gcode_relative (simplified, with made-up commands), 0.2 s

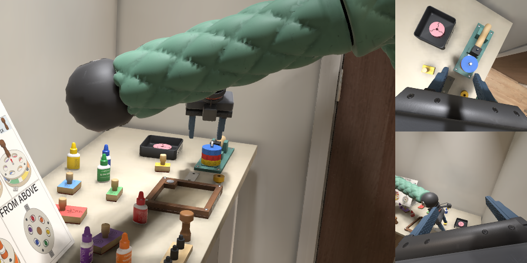R 656 -157 408, 65 76 -7, 72 -59 37, 110. L 734 49 101, 31 -26 -91, -64 -76 0, 59. Base. Camera -376 1158 580, 69 -67 -29, -68 -73 7

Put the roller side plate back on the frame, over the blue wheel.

T1 G91 G1 X-0.2 Y1.5 Z0.3
T2 G91 G1 X-9.2 Y29.7 Z-17.4 A-0.1 B0.1 C-7.0 S58.6
